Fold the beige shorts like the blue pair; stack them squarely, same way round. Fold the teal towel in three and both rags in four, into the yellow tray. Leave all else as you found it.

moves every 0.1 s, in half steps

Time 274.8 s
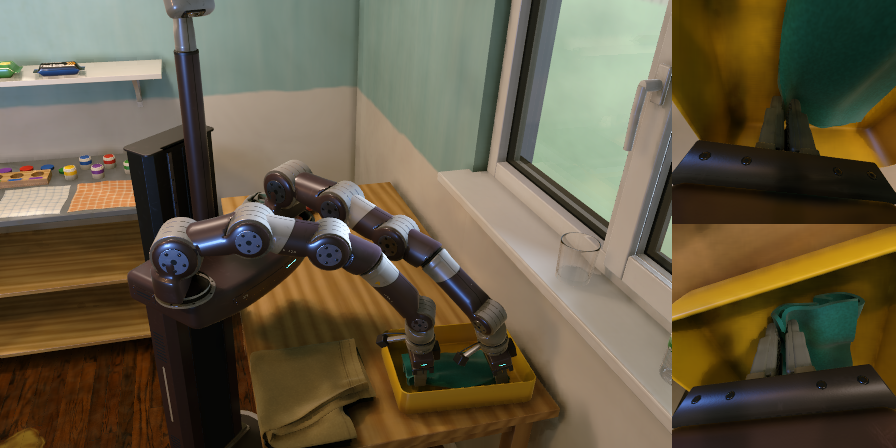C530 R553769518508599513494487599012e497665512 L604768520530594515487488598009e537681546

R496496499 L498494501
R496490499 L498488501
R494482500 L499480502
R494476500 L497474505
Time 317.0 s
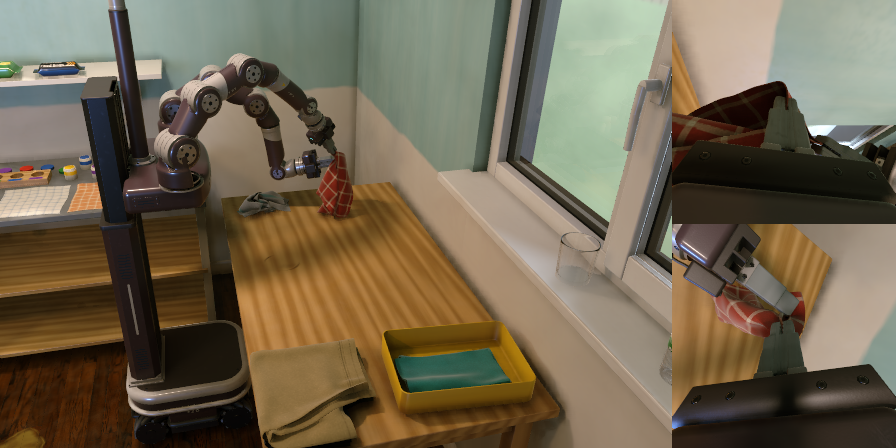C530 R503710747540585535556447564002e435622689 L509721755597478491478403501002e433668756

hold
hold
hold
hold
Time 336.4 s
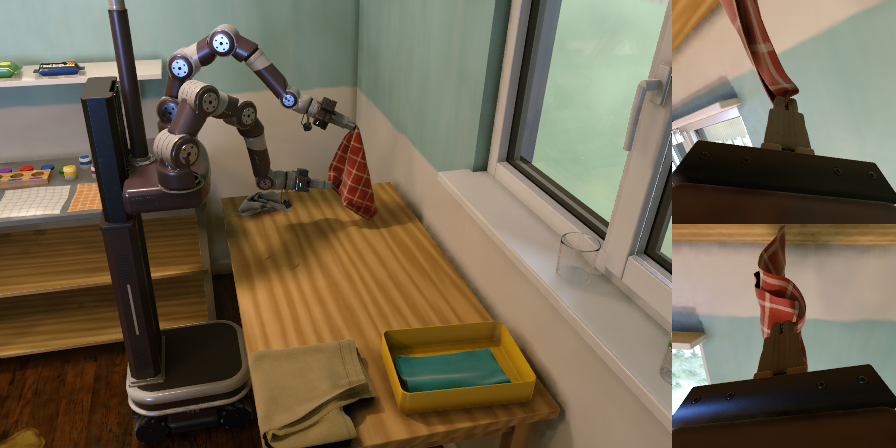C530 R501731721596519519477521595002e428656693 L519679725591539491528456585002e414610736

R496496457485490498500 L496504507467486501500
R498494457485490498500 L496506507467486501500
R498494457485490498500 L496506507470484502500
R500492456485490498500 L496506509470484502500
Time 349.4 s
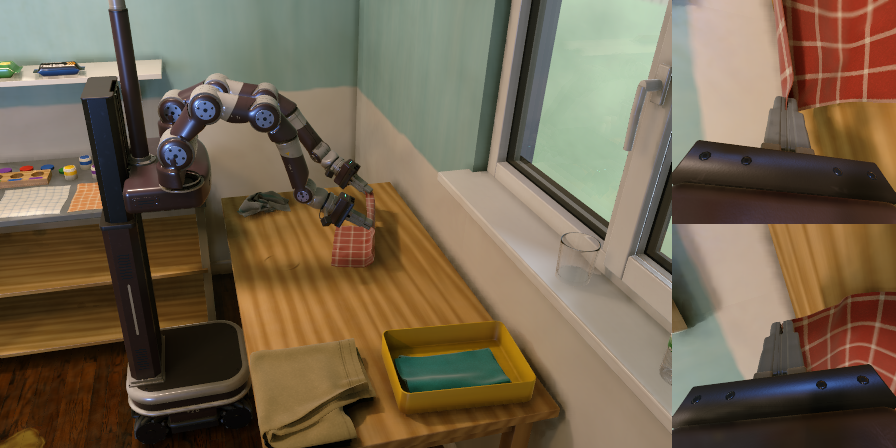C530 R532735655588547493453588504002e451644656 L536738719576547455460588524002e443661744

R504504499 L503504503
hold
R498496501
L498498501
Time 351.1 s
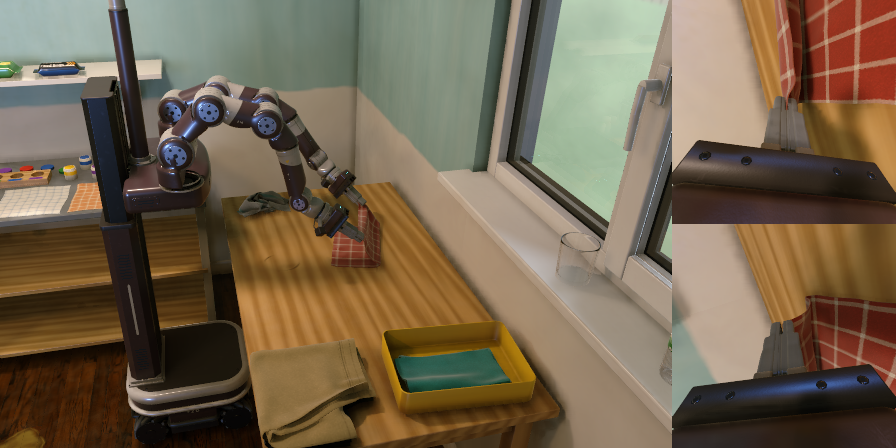C530 R525748655582557494443582504002e452649656 L529750718571557458451582529002e443664742

R467532501501500510500 L471528502504500507500
R467532501501500510500 L471528502504500507500
R467530501500500508500 L471528502504500507500
R468530503500500508500 L471526502504500507500
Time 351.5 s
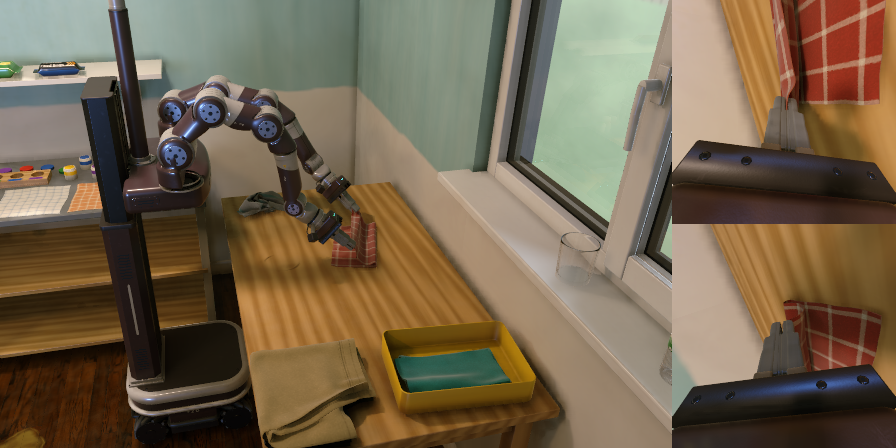C530 R518755655578562494438578505002e452652657 L523757719568562460446578532002e443665742

R468530503500500508500 L471526502504500507500
R465530502500500508500 L471524502504500507500
R465530502500500508500 L471524502504500507500
R469526500500500506500 L473522501504500507500
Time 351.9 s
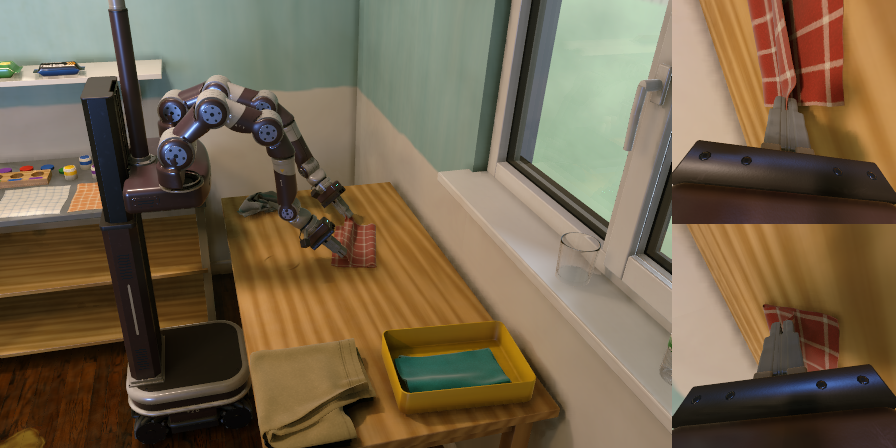C530 R511762656574567494433574505002e452655658 L517763719564567462442574534002e442666741

R473522501502500506500 L475520501504500505500
R480516502501500504500 L482512501501500504500
R485510500501500504500 L488508501501500504500
L492504500
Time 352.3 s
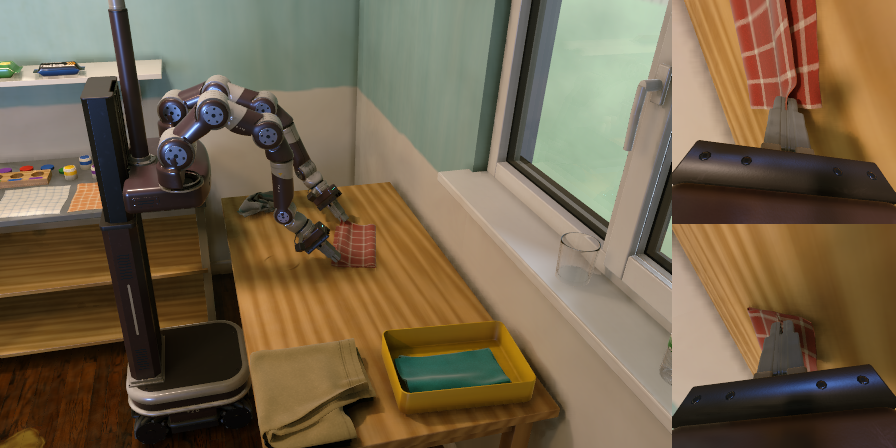C530 R507767656572569495431572506002e452658658 L513767719562570464440572535002e442666741

hold
R498498501
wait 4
L499496502
hold
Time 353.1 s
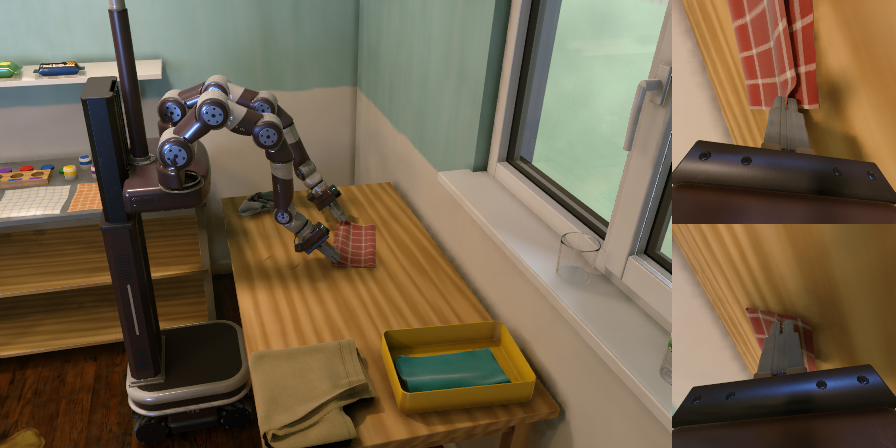C530 R506767656571570495430572506002e452658658 L513767719561570464440571535002e442666741

hold
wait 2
R496500501 L496502501499500498500
R496504501498500499500 L496506499
R496506501 L496508499
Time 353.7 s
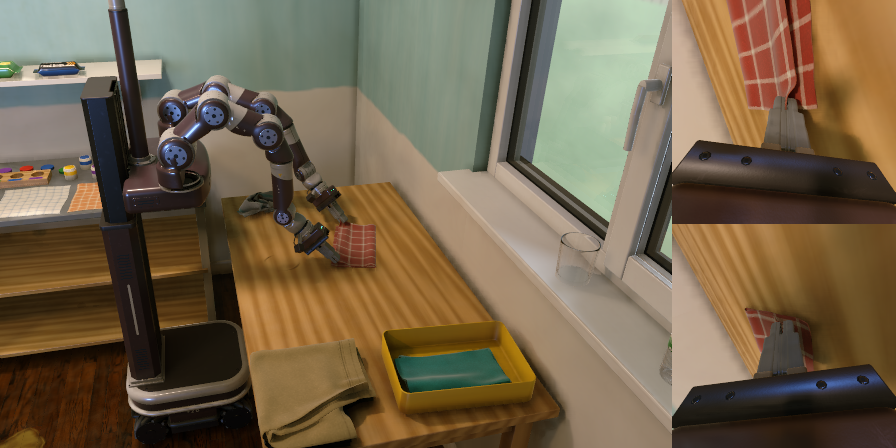C530 R506768656572569494431572505002e452658658 L513768719562569463440572535002e442667741

R496506499 L496508499
hold
L496500501
R498498501
hold
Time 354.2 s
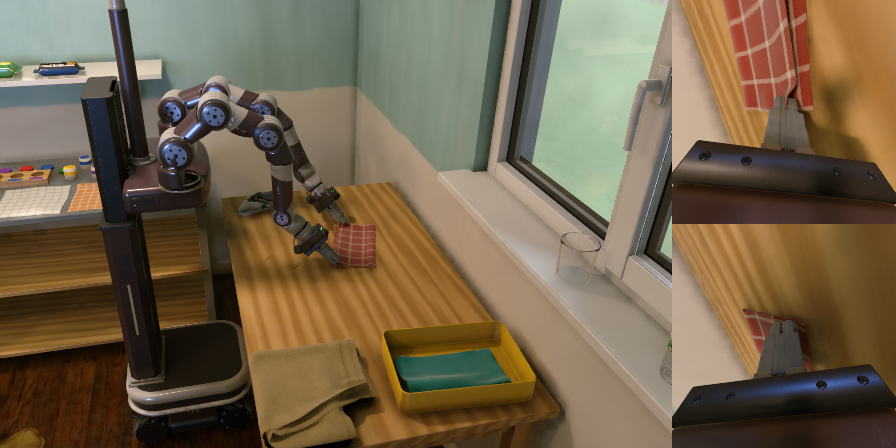C530 R506769656572569494431572505002e452659658 L513769719562569463440572535002e442668741

R498498501500500500514 L498498501499500498514
R498496501500500500506 L498496501499500498506
R496494501500500500495 L496494501500500500506
R496494501 L496494499
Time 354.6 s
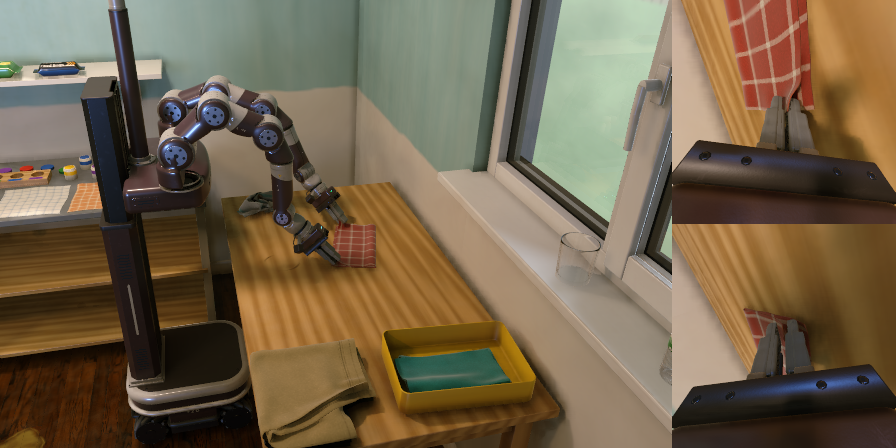C530 R506768656572569494431572505011e452659658 L512768719562569463440572535010e442668741

R498494501502502499505 L496494499500500500509
R498494499 L496494501
R496494499500500500500 L498492501
hold
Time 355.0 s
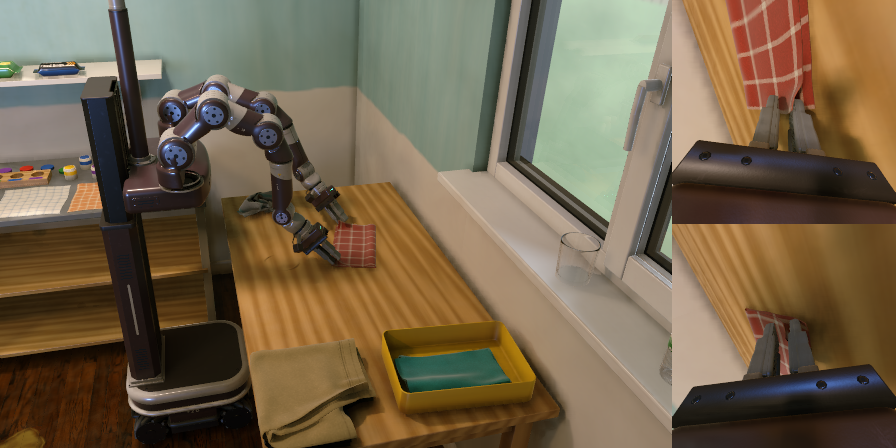C530 R505767656572569494431572506016e452658658 L512767719562569463440572535017e442667741

hold
hold
R494496502 L495494504
R490490501500500500504 L489490505
R484484502 L486486508
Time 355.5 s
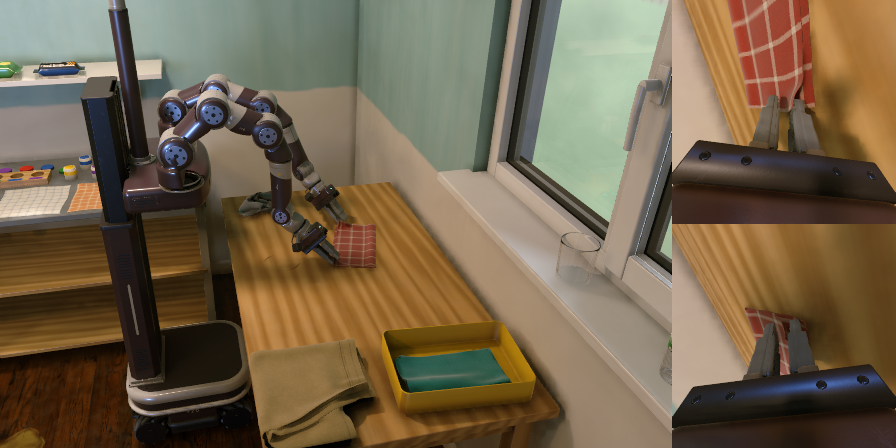C530 R505766656572570494431572506019e452657658 L511766720562569463440572535017e442665742

R480482502 L482482509500500500504
R478478502 L480478510
R476476503 L480474510
R478472502 L480472512
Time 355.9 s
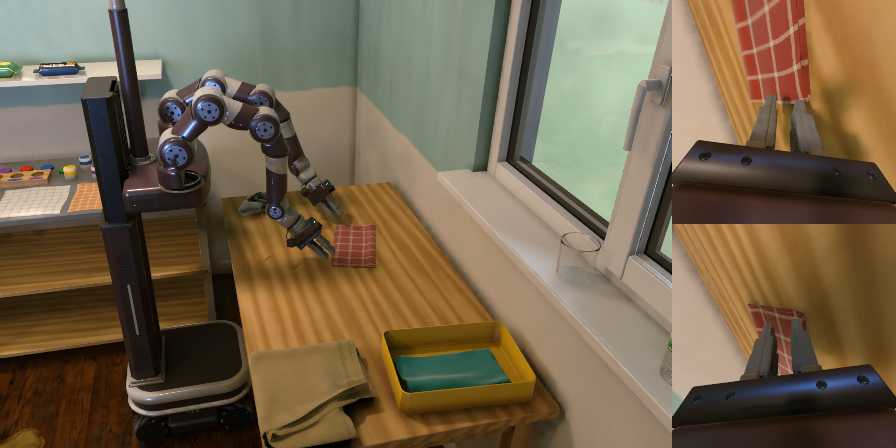C530 R500762657572570494431572506020e450653659 L508762722562569463440572535021e440660743

R480470502500500500504 L480472512500500500503
R480470502 L480472510
R480470502500500500503 L482468509500500500503
R482470501 L484468509
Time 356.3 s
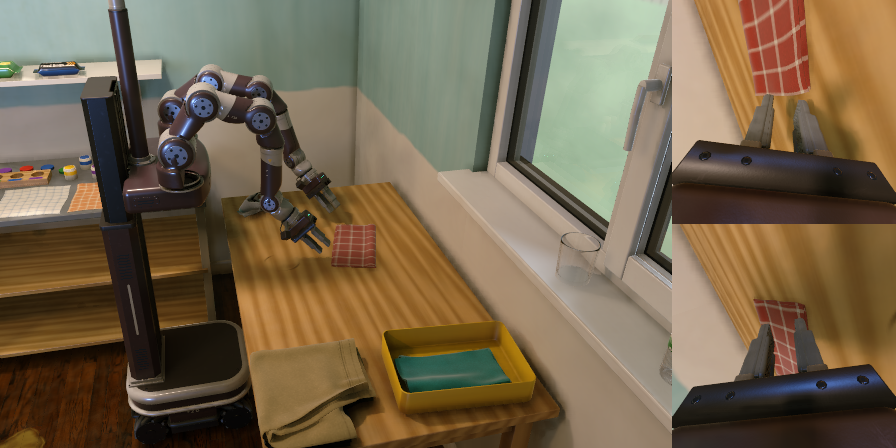C530 R496756657572570494431572506027e447646659 L504756725562569464440572535027e438653745

R484470501 L485468506
R485470500 L487470506
R488474501499500498503 L489474505501500502504
R490480501 L493480504
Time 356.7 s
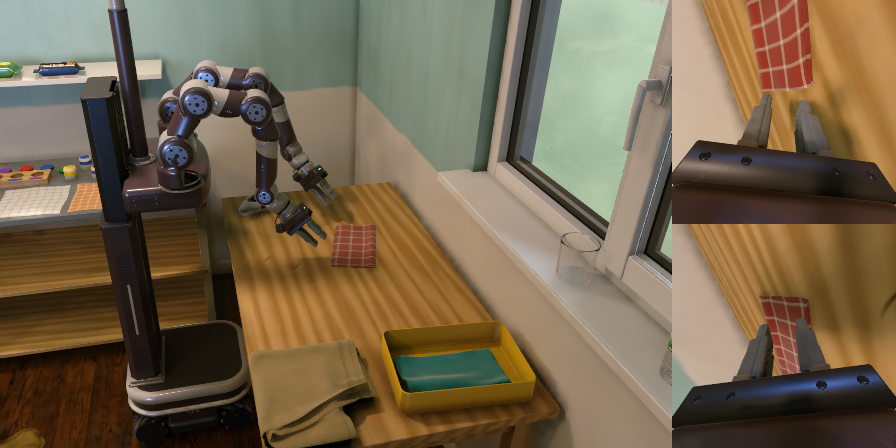C530 R493750657572569494431572506030e444640660 L501750726562570464440572535031e436646746

R494486500 L494486502
L496492501
R498496501
hold
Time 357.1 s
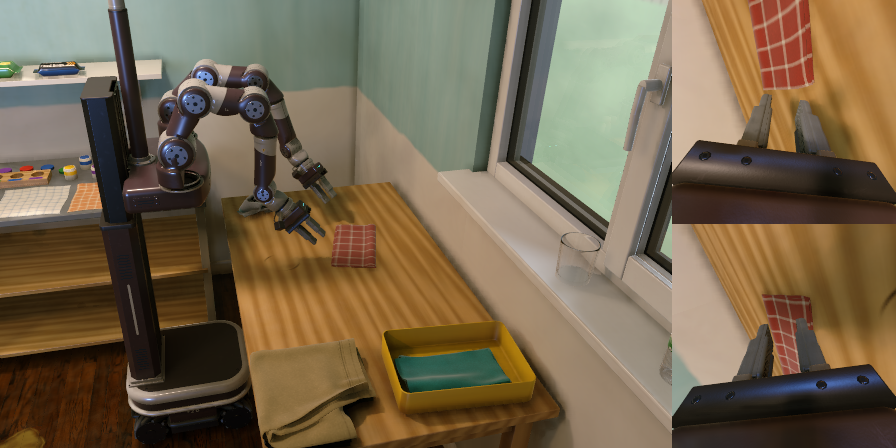C530 R492748657572569494431572506030e443639660 L501748726562570464440572535031e436645746

hold
R501502504499498502500 L501498502506502498500
R507506509499496504504 L504500505510506497504
R513508515500494508500 L507502509516508498500
R516510518499492511500 L508502512522510498500
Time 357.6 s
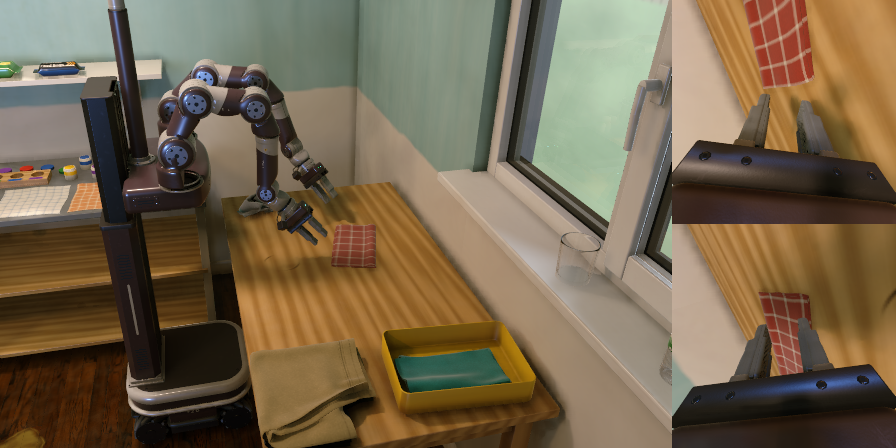C530 R494749659570572496428570504034e444639660 L502748727561571467442570543035e436645745

R519514524498490513500 L510500512528514496500
R520516526498488515500 L510502512530516496500
R520512528500488515500 L508502512530516498500
R520510528499488513504 L507502510530518498500
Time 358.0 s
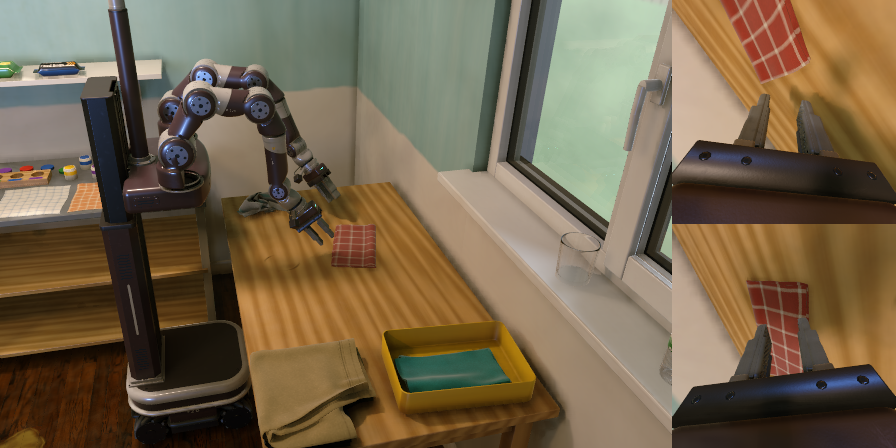C530 R499753664562578500422562496034e447639661 L504749730560576476450559563035e435644744

R518512528498488515500 L507500510531518500500
R518510528498486515500 L505500509530518502505
R517508531498486515500 L502500508530520502500
R516506529498486515500 L500500506530522502503
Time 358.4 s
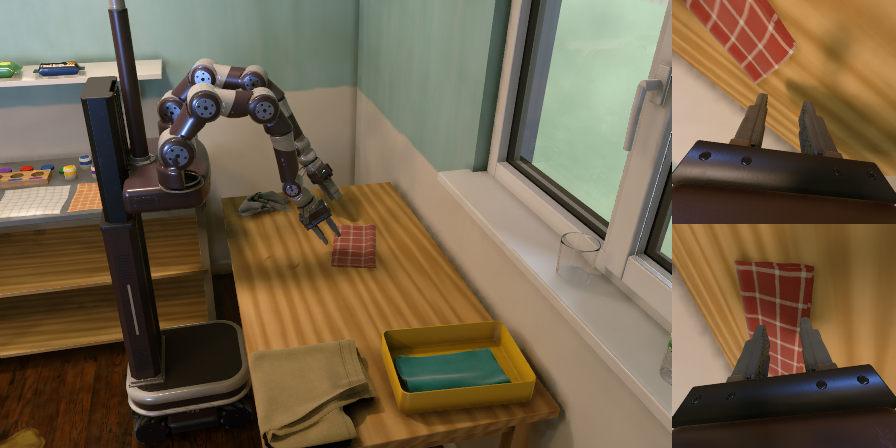C530 R503756670553585504416553487038e450640663 L506750732557581485461543581040e435645741

R515504529500486515500 L497500505528522504500
R515502529500484515500 L496500501525522507500
R513500530498484515504 L496500499525524507500
R512500528498484515503 L493500498526524509503
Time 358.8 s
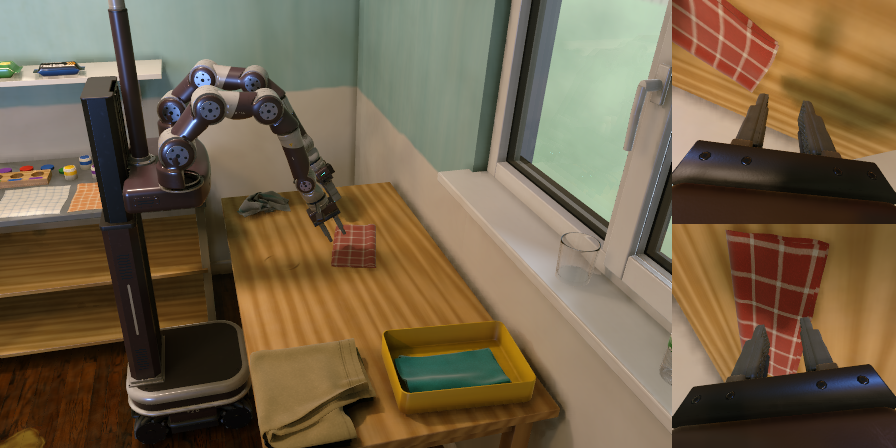C530 R507757676542591508412542476042e452641665 L505750732551586492475524594038e436644739

R510500528498484513500 L493500496524526510500
R510498526498486513500 L493500496519524509500
R505498517498490509500 L493500498512514505500
hold
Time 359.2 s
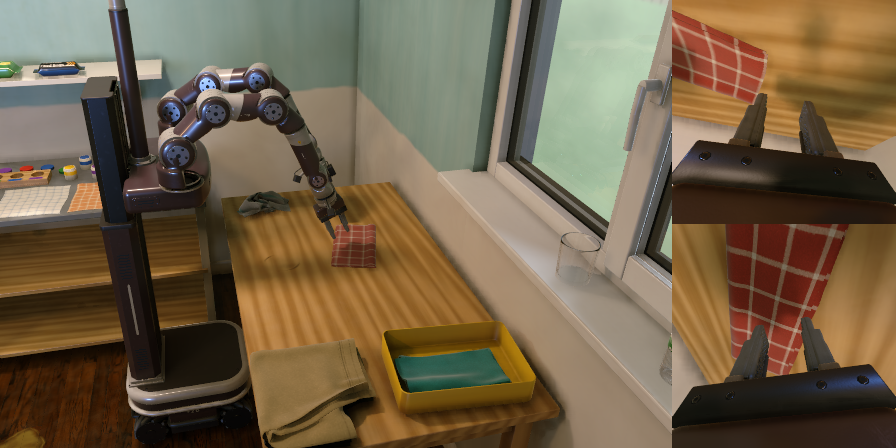C530 R509757681532594509412534467041e455642666 L505751732545589497490509599041e439641736

L494498500
L494498500500500500500
R498498501
hold
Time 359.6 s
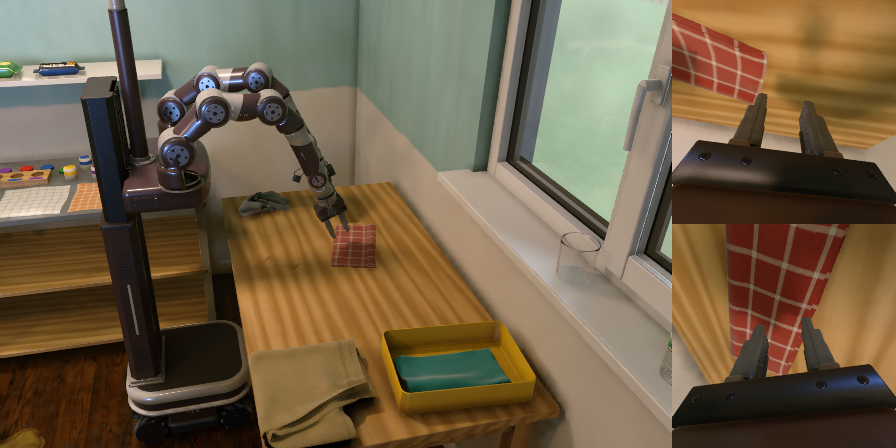C530 R509757681532594510412534467041e454642666 L504750732545589497490508599041e439641736

hold
R498498501500500500504 L496498501500500500504e515494500
R500496506499496504500 L493498498505508503500
R503494518498488509500 L490500493510520507500
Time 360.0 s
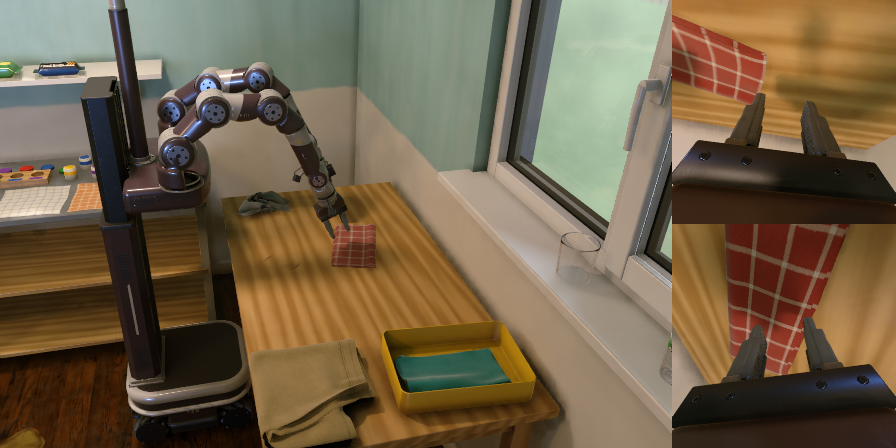C530 R509757682531595510412532466045e455643667 L504750732544590497493507599045e440640736

R507492523499484513500 L486500487516528512500e507496488
R505494524498484515500 L485498485516528514500e500500485
R500492523498482515500 L481498483513530517500e497504488
R503484524498482513504 L480492472509536518505e500500492
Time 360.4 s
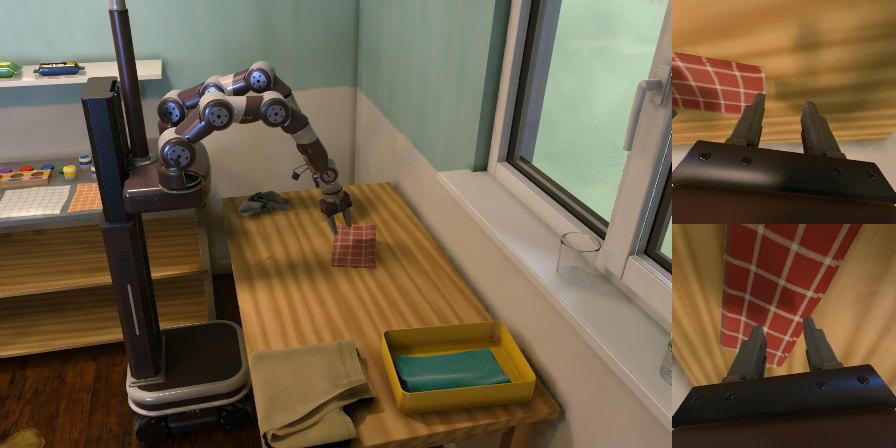C530 R510756687520597511414523454045e456644668 L502750729536593500512495599045e441639734

R500488521498482513500 L479496471507536517500e498500486
R500486521498484513500 L480496474508534514500e498500486
R497486520498484515500 L480494474506534513500e499500488
R497484518500482515500 L480494474504534513500e499502490
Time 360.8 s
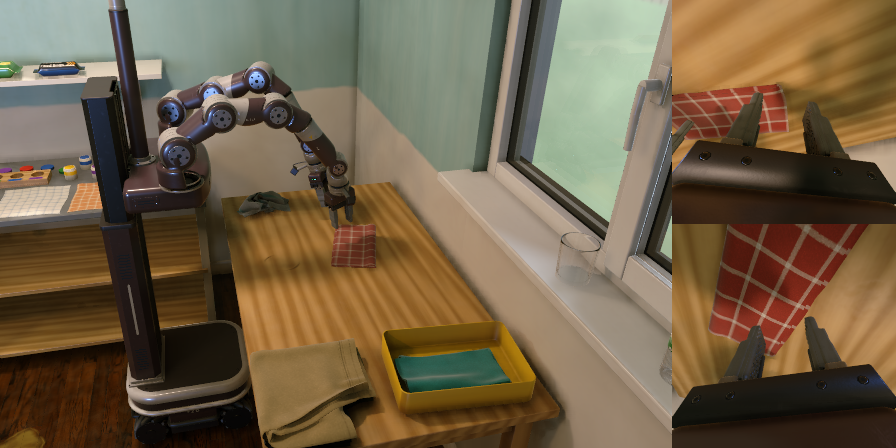C530 R510753691507599511419512443049e458647670 L497750723525597497539493592050e441639731

R496482514499484513500 L480492472503534512500e500502492
R494482514498484513500 L479492469501534512500
R493482512499484511500 L479492471499530511500
R494484510499486511504 L480492474499528511500
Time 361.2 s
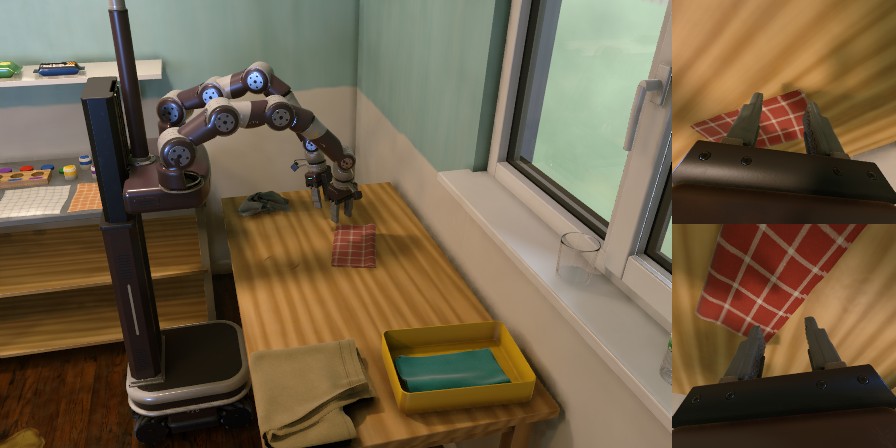C530 R510750694497599510426504433049e459648672 L493748717515599493561496579050e440638728

R496486507498490509500 L484492480498522509500
R495488505500492506497 L487494485500516506500
R495492504 L493496490499508502500
hold
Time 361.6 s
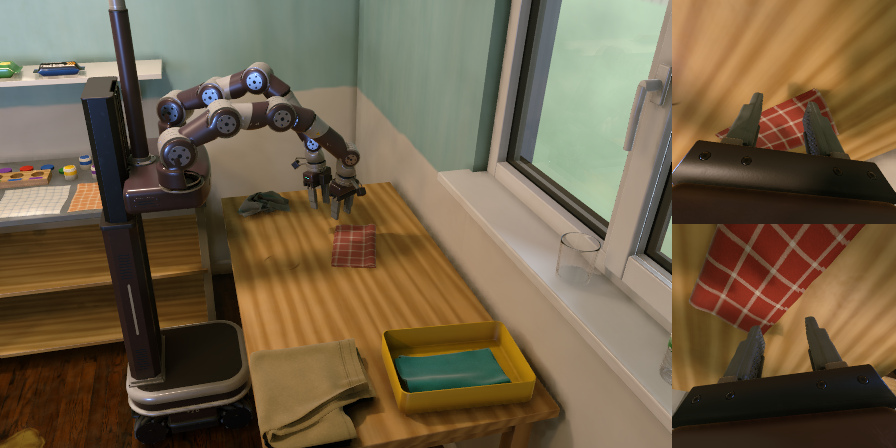C530 R509748695491599509430500429050e460649672 L491747713509599491570500571050e440638727

L496498501500500500500
hold
hold
hold
R498498501
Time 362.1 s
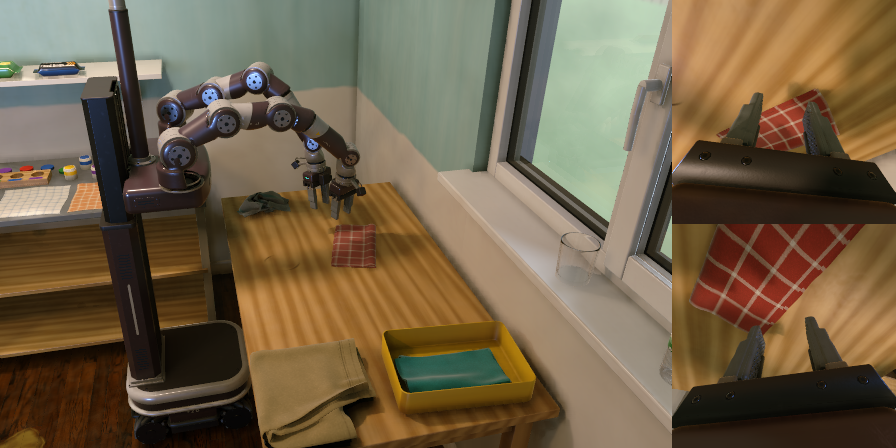C530 R509748695491599509430500429050e460649672 L491747713509599491570500571050e440638727

B500495504
B500487511
B499478519
R498500494500500500500 B499470525
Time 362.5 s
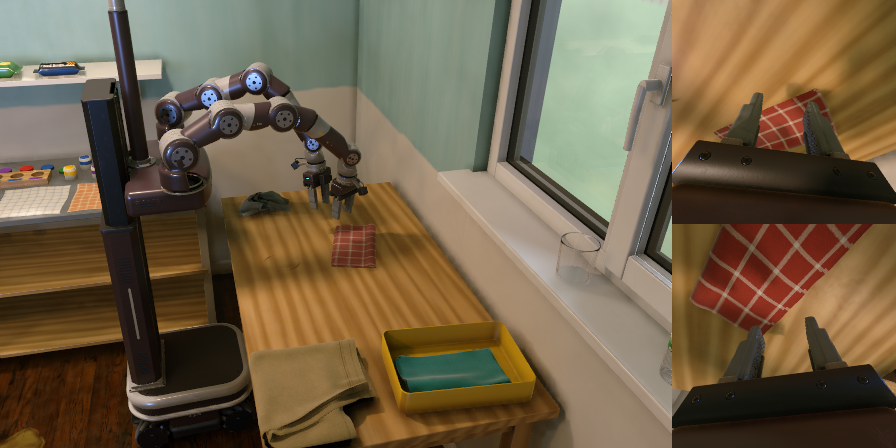C530 R510748695491599508433500426050e461649670 L491747712510599491567500574050e440638724

R498498494 B499463531
B500456537
B500449543
B500444547
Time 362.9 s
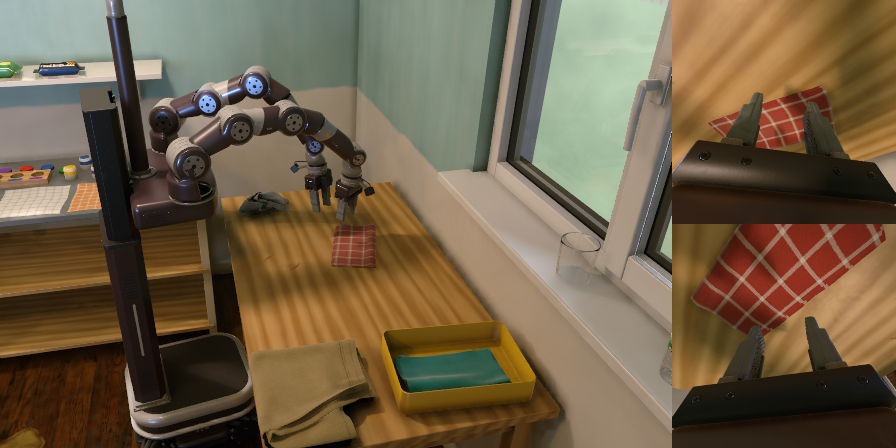C530 R513747692490599507440500420050e467650663 L492747708510599493560500580050e440638714

B500439552
L499498498 B501434555
B501431557
B501431558
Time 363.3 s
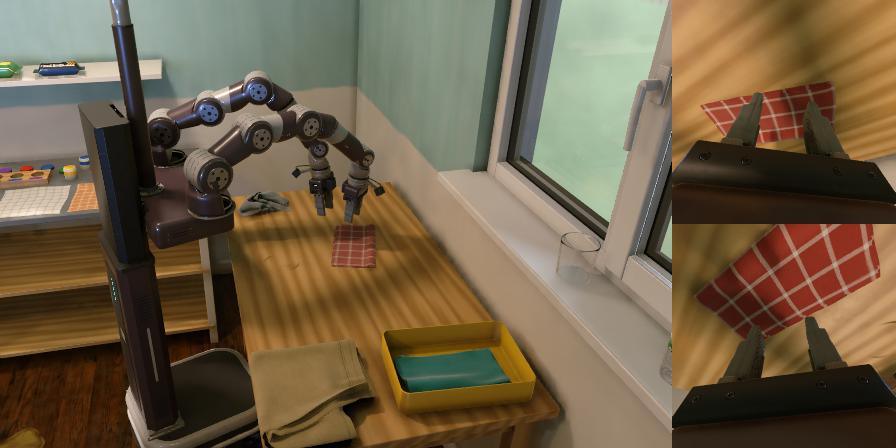C530 R519747689489599505457500410050e478650653 L496747701512599495543500590050e443638700

B501431559
B501431558
B501431558
B500435555
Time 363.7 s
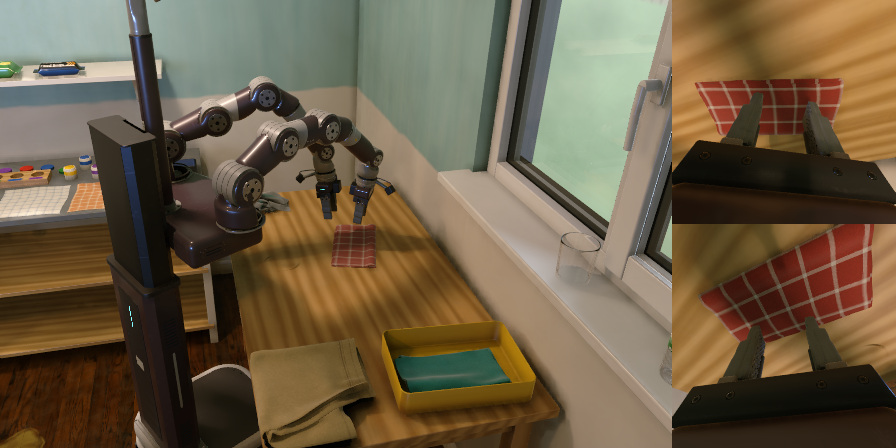C530 R526747688488599503473500404050e491650646 L501747695512599497527500596050e448638685

B500437553
B500443549
B500448544
B500455538
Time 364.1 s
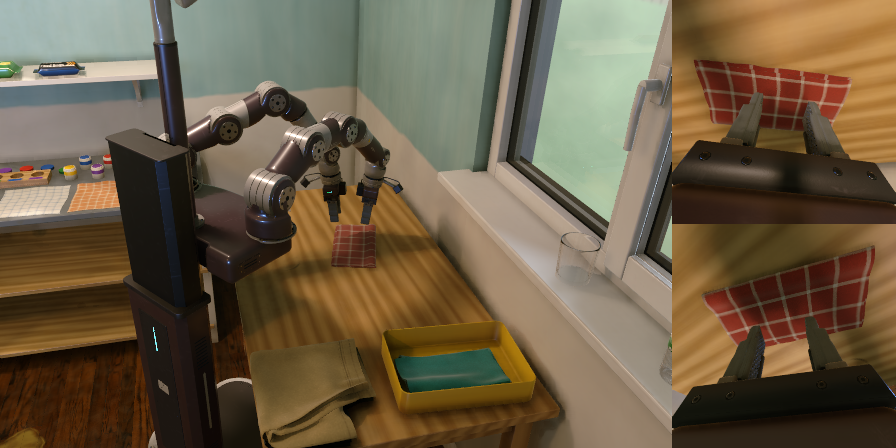C530 R531748688488599501487500401050e503650641 L505747691512599499513500599050e455638673

R496498501 B500462532
B500470525
B499478518
B499486512
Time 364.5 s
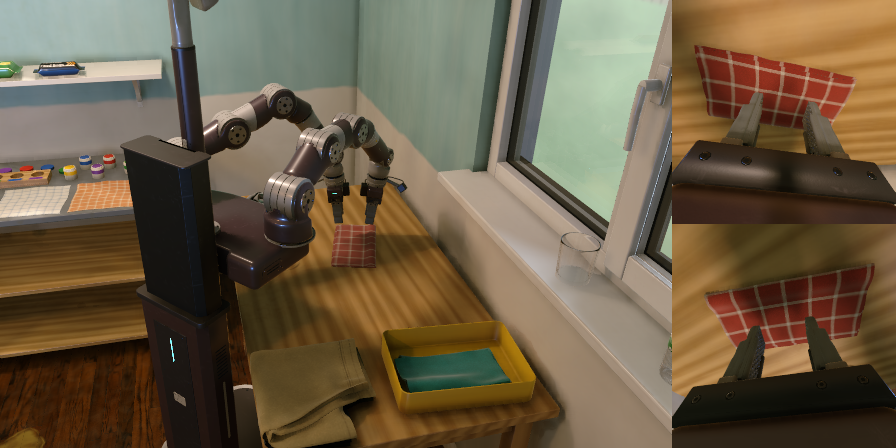C530 R533748688488599501494500400050e510650639 L507748690512599500506500600050e459638667

hold
hold
hold
R499504498 L499504498
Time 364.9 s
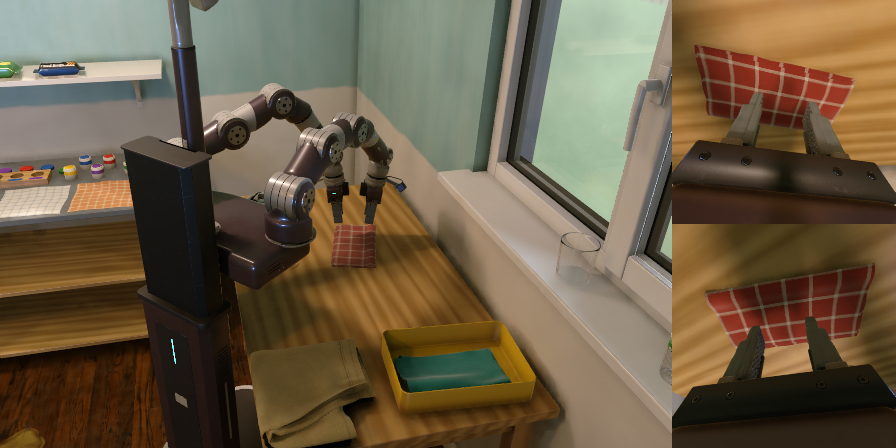C530 R533748688488599500495500400050e511650639 L507747690513599500505500600050e460638666

R500510494 L502510493
R500518494 L504520493
R500526494 L504526493
R500532494 L505532495
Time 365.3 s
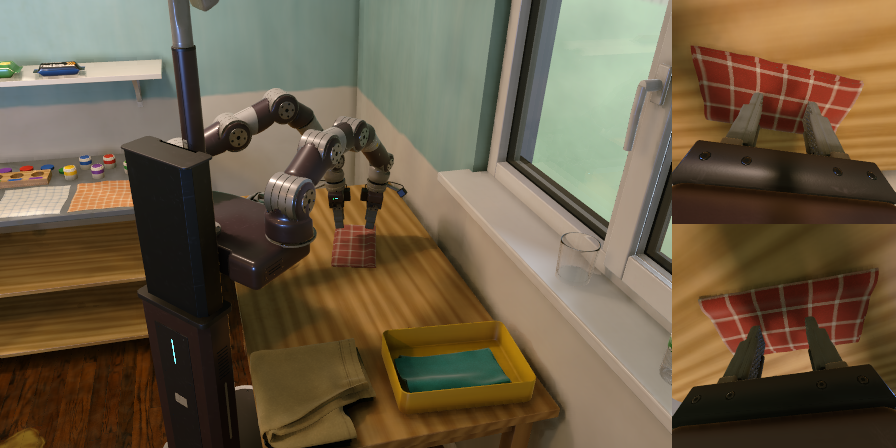C530 R533753687488599500494500400050e511652639 L508753689512599500505500600050e461642666

R500536494 L503536495
R500536494 L502538493500500500500
R499536496 L500538494
R499538496 L499538496
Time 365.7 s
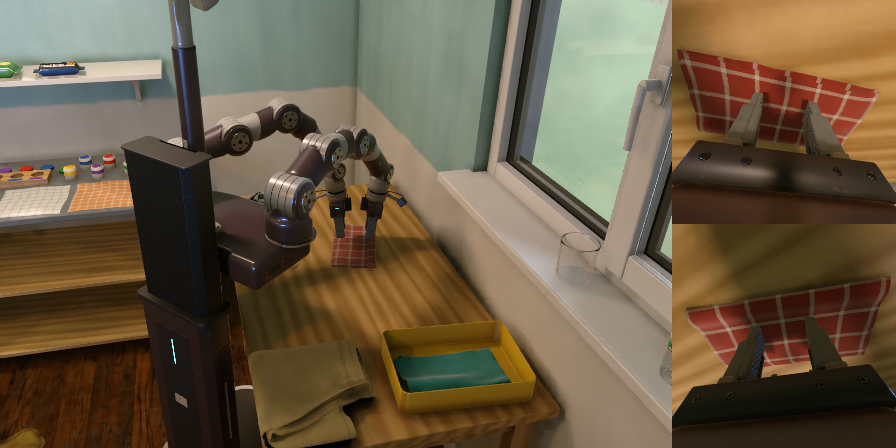C530 R534761686488599500495500400050e512659640 L509761688512599499505500600050e464649667

R498538499 L499538498
R498534499 L500534500
R498528501 L498528499
R500520500 L498520499
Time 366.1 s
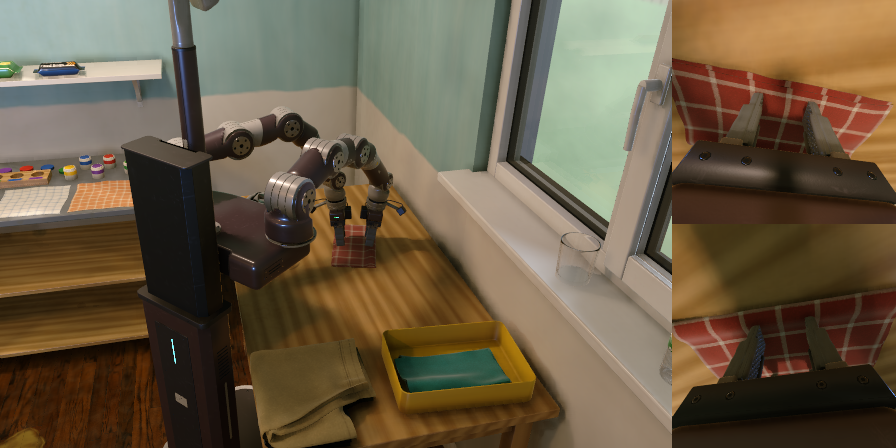C530 R534769686488599500495500400050e513666640 L509769688512599499505500600050e465656667

R499514498 L498514499
R498506499 L498506501
hold
R498498499
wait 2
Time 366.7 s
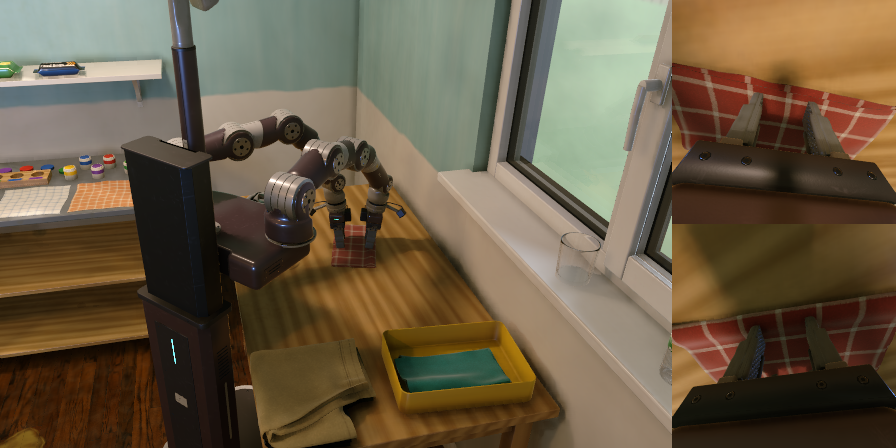C530 R534770686488599501495500400050e513668640 L509770688512599500505500600050e465658667

R498500499 L499500498
R498504499 L499502498
R498506499 L499504498
R498504499 L498504501
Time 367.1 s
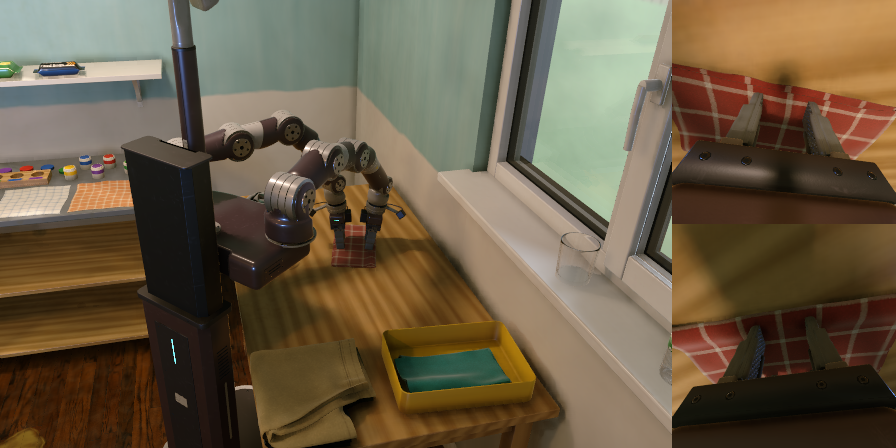C530 R533772686488599500495500400050e513669640 L509771688512599500505500600050e465658667

R498504499 L498504501
R498504499
R498506499
R498508499
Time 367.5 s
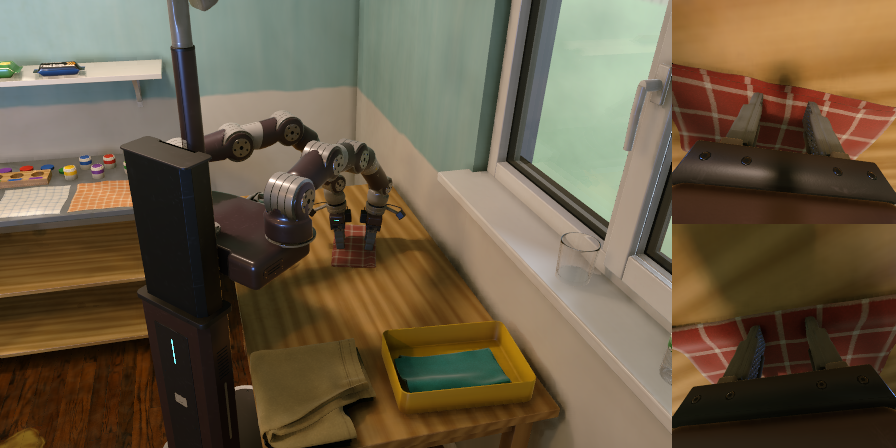C530 R533772686488599501495500400050e513670640 L509771688512599500505500600050e465659668

R498506499
R498506499500500500490 L499504498500500500490
R498506499500500500490 L499504498500500500490
L498504501500500500494
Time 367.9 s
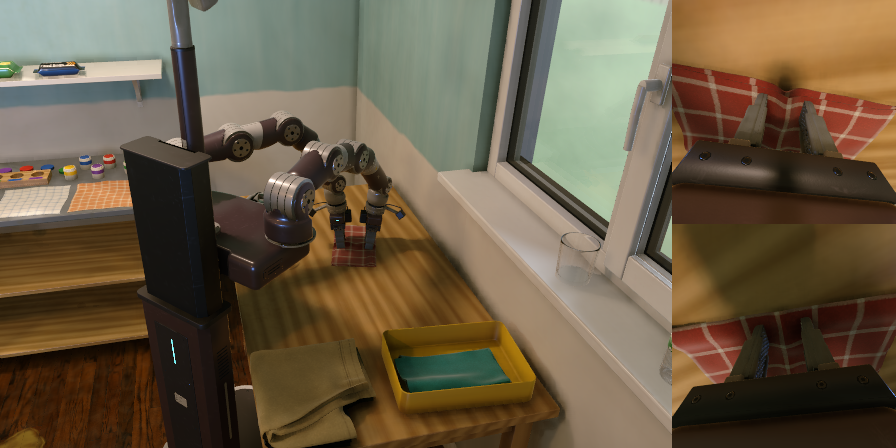C530 R533772686488599500494500400041e513670641 L509771687512599500505500600040e465659667

R498504499501500502503 L498504501500500500504
R498504499501500502495 L498504499500500500493
R497504497500500500490 L498502499500500500490
R497506497 L498504499
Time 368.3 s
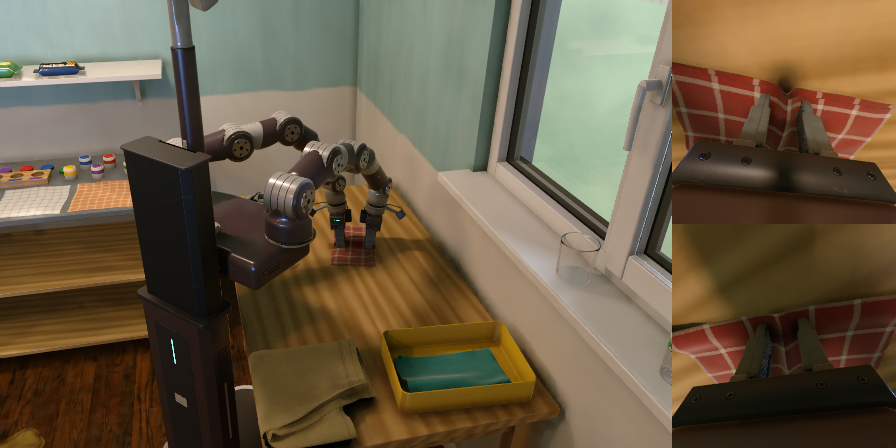C530 R534772686488599500494500400034e513670640 L509771688512599500505500600034e465659667

R498504499500500500504 L498504499500500500503
R497504497501500502496 L498504499500500500495
L498504499500500500490
R497506497 L498504499500500500494
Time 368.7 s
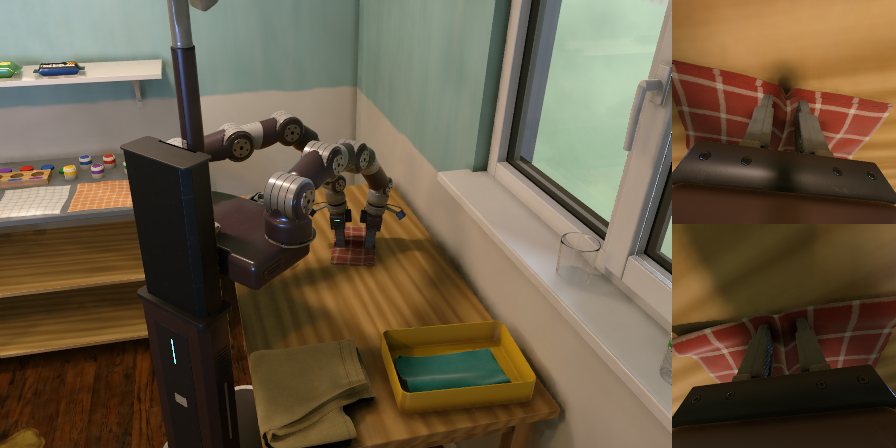C530 R533772686488599501494500400031e513670640 L509771688512599500505500600028e465659667

R498506499 L498504499500500500504
R498506499500498500490 L498502499500500500494
R498504499500498500490 L498504499500500500490
R498504499500500500503
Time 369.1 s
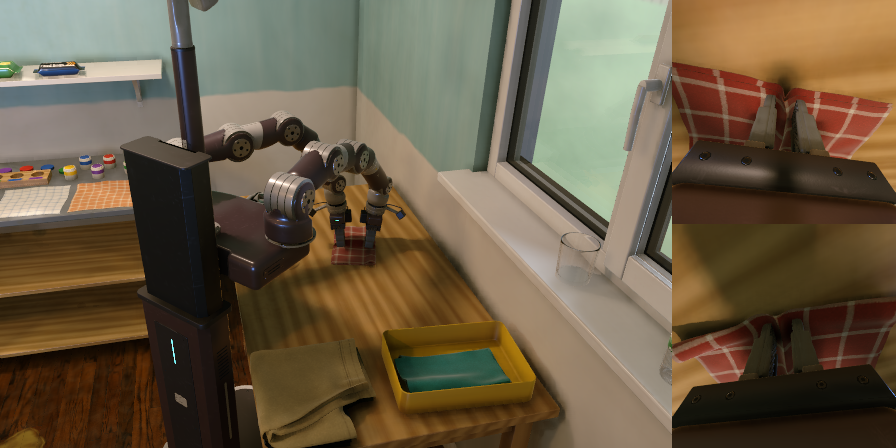C530 R534772686488599500495500400022e513670640 L509771688512599500505500600022e465659667

L498504499500500500503
R497506497500500500490 L498504499500500500495
R497506497500500500490 L498504499500500500490
R497504497500500500497
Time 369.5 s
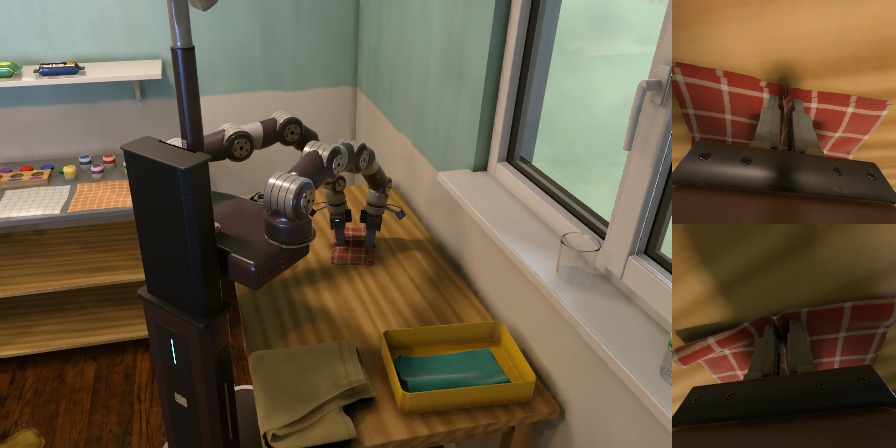C530 R534772686489599500494500400017e513670640 L509771688512599500505500600015e465659667

R498504499501500502503 L498504501499500498504
R498506499501500502493 L498504499499500498496
R497506497500500500491 L498504499
hold
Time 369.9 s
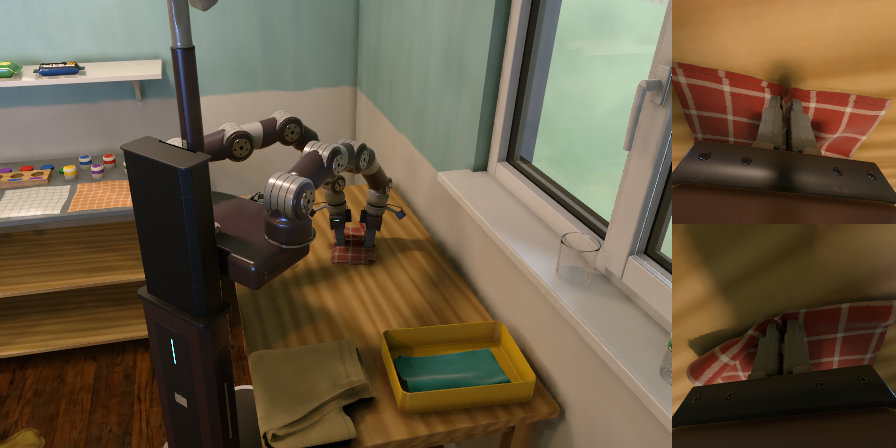C530 R534772686488599501494500400010e513670640 L509771688513599500505500600012e465659668

hold
R497504497501500502497 L498504499498500501495
hold
R497506497 L498504499500500500500
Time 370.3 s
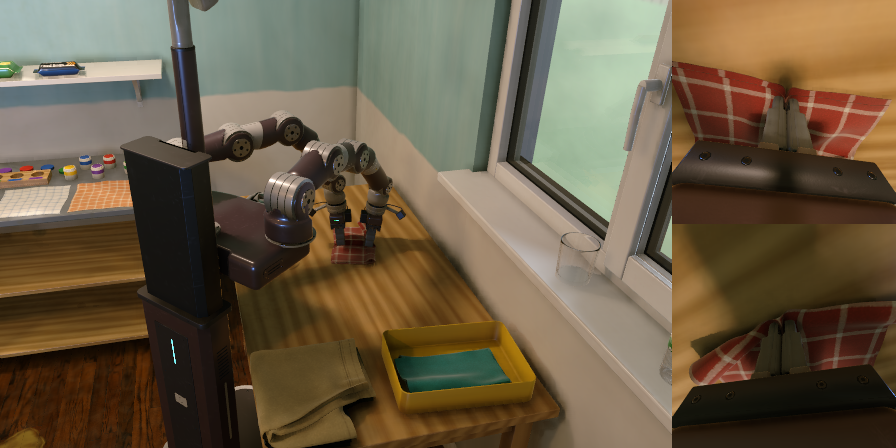C530 R534772687488599501494500400006e513670640 L509771688512599499505500600005e465659668

hold
hold
hold
hold
hold
hold
hold
R497504497
hold
R497506497
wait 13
R497504497
hold
R497506497
hold
hold
hold
L498506499
hold
L498504499
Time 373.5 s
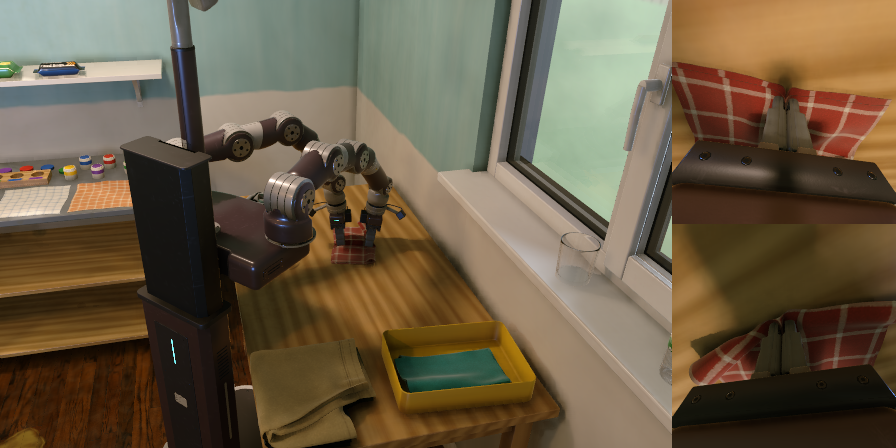C530 R534772687488599501494500400006e513670640 L509771688513599499505500600005e465659668

hold
hold
hold
hold
hold
hold
hold
hold
R497504497
hold
R497506497
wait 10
R497498497 L498496499
R497490497 L498488499
R497476497500500500495 L498478499
